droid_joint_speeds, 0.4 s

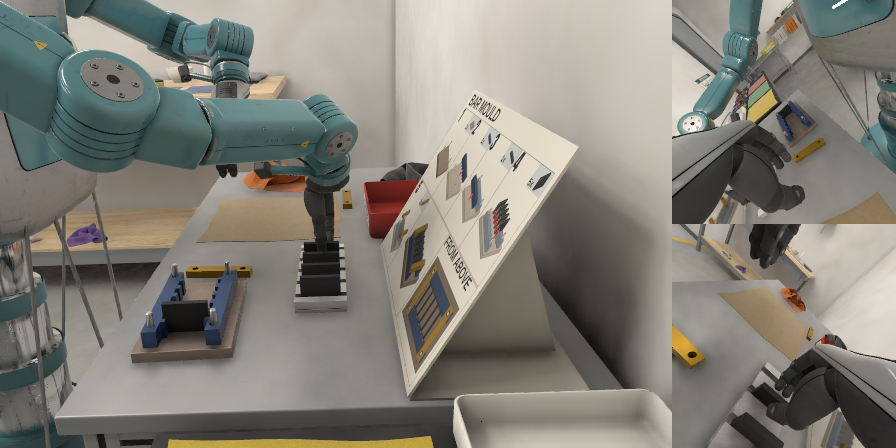R joints 58 5 -65 53 79 -59 -57, 502 34 50, 0 0 -100, 2 100 0, 19, tips 15 30 125, 21 64 125, 4 64 125. L joints 50 56 -65 123 80 -58 -27, 345 135 151, 0 -1 -100, -10 100 -1, 36, tips 15 -21 124, 21 -72 125, 4 -73 125. Torso joints 373. Base. Camera 527 -821 383, 0 94 -34, 100 -1 -3

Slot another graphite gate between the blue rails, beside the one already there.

[-0.01, -0.02, 0.00, -0.05, 0.00, 0.01, -0.04, 0.80, 0.000, 0.000, 0.000, 0.000, 0.000, 0.000, 0.000, 0.000, 0.000, 0.00, 0.00, 0.00, 0.00, 0.00, 0.00, 0.00, 0.62, 0.000, 0.000, 0.000, 0.000, 0.000, 0.000, 0.000, 0.000, 0.000, 0.000, 0.000, 0.000, 0.000]
